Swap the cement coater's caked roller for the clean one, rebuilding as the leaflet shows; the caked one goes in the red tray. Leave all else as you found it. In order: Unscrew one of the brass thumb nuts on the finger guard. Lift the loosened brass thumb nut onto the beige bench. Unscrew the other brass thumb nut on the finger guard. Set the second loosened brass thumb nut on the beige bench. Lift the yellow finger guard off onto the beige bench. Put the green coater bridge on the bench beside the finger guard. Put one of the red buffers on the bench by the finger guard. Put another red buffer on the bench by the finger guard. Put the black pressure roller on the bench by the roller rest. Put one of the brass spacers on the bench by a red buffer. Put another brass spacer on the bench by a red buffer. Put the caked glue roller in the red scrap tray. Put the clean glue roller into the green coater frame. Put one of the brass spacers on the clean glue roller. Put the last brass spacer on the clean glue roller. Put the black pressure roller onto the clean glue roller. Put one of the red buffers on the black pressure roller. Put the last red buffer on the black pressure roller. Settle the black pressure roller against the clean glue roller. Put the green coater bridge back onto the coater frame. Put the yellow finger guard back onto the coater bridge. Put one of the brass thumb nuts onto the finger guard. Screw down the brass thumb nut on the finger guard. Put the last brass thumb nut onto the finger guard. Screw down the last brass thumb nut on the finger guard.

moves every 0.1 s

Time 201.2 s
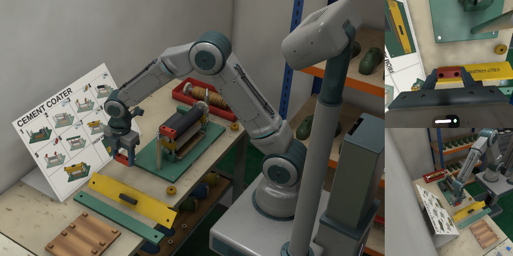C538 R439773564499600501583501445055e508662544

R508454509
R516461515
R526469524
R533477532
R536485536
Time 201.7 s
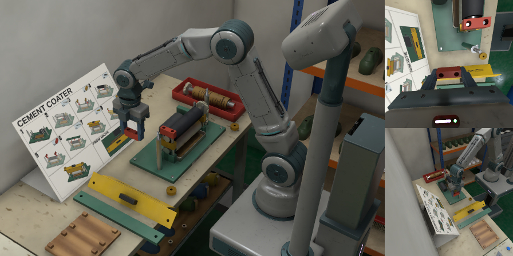C538 R447755571499600500583501445055e521654543

R538491537
R539495538
R539498538
R539500537500500499500
R539501538
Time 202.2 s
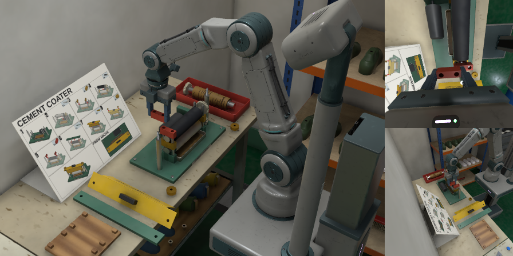C538 R468751591499600500583501445055e532650546

R539501538
R539501538
R539500537
R538501537
R536502536e511503515
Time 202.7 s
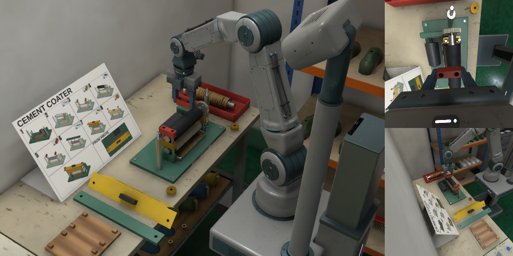C538 R491752612500600500583500445055e538650551

R533504533
R525507524
R514508514
R506506506
hold
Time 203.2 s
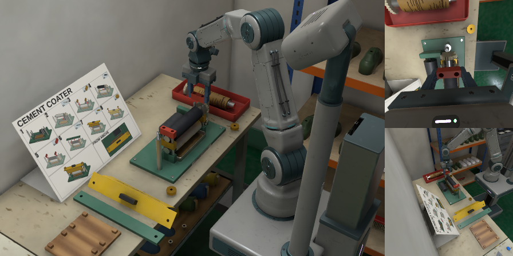C538 R502755623500600500583500445055e541652556

hold
hold
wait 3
R500506500500501500500
R499512499
R499515499
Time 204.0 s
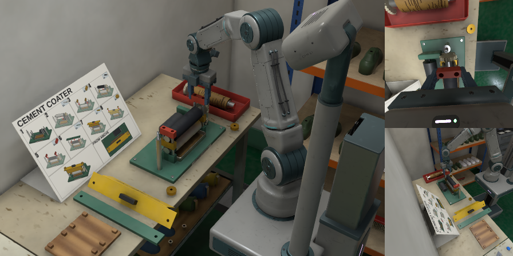C538 R502757622500600500583500444055e540652557

R500514500
R501513500
R500512500
R500508500
hold
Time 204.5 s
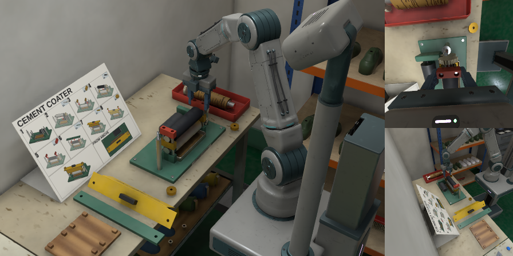C538 R502762622500600500583500444055e539654560

hold
hold
R500502500
R500500501
R500502501
R500505501
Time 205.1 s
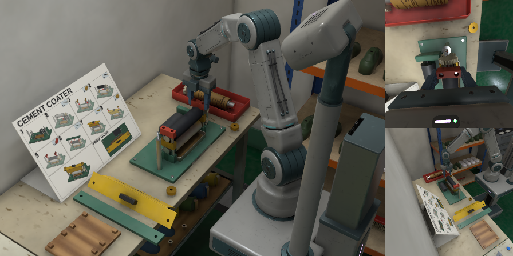C538 R502762622500600500583500444055e539654559

R500506500
hold
hold
R501502501
R501500501
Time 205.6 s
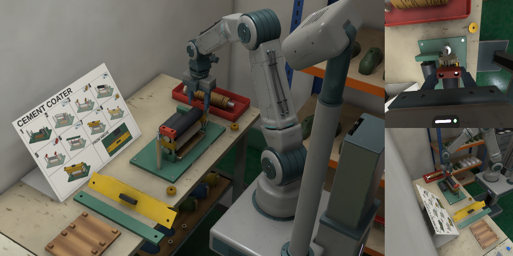C538 R502762622500600500583500444055e539654560

R500502501
R500505501
R500506501
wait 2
R501502501
R501500502
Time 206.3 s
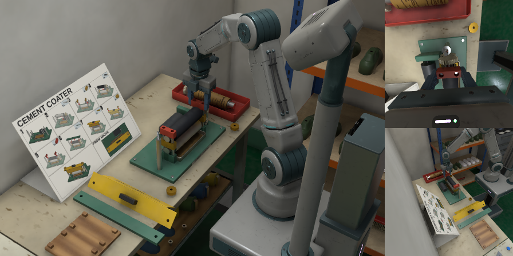C538 R502762622500600500583500444055e539654560

R501502502
R501505502
R501506502
hold
hold
R501504501
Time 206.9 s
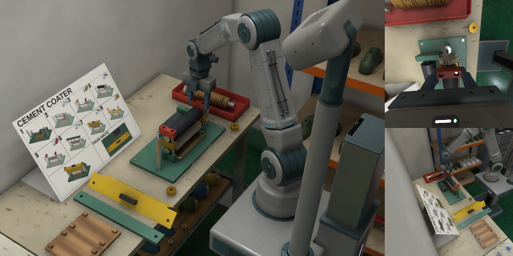C538 R502762622500600500583500444055e539654560

R501503501500500499513
R501502502
R500500501
R500498500
R499499498
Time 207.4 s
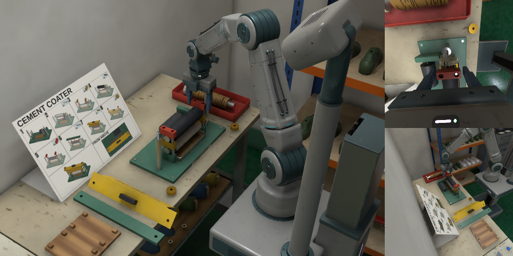C538 R503763623501600500583499444068e539654560

R494502491
R488506482
R483509475
R482511472
R482511472
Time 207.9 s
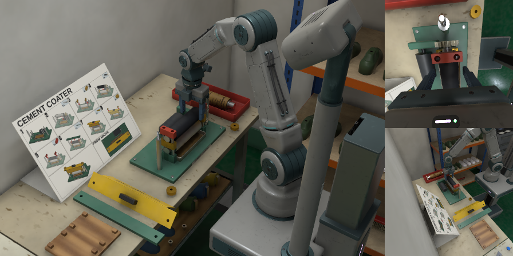C538 R495767612501600500583499444068e536653557

R482510473
R485508478
R490506484
R495503492
hold
